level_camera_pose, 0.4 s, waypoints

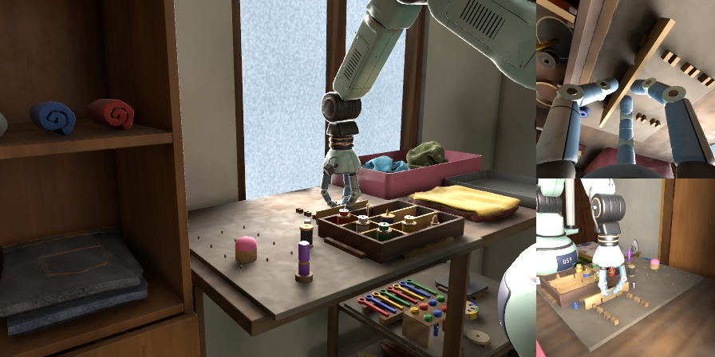R 185 318 1058, 4 100 2, -52 0 85, 18, tips 0 -20 146, 13 9 146, -13 9 146. Base. Camera 366, 0 23 97, 100 2 0
R546579515504600502448500585018t500500500i500500500m500500500 B500500500

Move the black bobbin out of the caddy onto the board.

R547573513504600502453500589020t500501500i502501501m498501500
